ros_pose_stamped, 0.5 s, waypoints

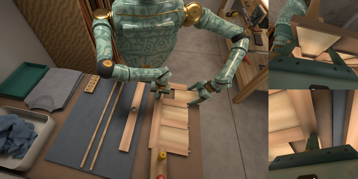R 353 56 832, 0 0 -100, -27 -96 0, 0. L 356 266 822, -15 -54 -83, 97 -26 0, 110. Base. Camera 829 -107 1569, -60 1 -80, 6 100 -3
right_pose: {position: {x: 0.3531, y: 0.0557, z: 0.8319}, orientation: {x: 0.991, y: -0.134, z: 0.001, w: 0.001}}
right_gripper: {position: 0.0000}
left_pose: {position: {x: 0.3562, y: 0.2656, z: 0.8219}, orientation: {x: 0.759, y: 0.581, z: -0.233, w: 0.178}}
left_gripper: {position: 0.1099}
base: {forward: 0.0000, left: 0.0000, turn_left: 0.000}

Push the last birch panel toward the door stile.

right_pose: {position: {x: 0.3533, y: 0.0555, z: 0.8276}, orientation: {x: 0.991, y: -0.135, z: 0.002, w: 0.002}}
right_gripper: {position: 0.0003}
left_pose: {position: {x: 0.3700, y: 0.3085, z: 0.8194}, orientation: {x: 0.789, y: 0.600, z: -0.105, w: 0.080}}
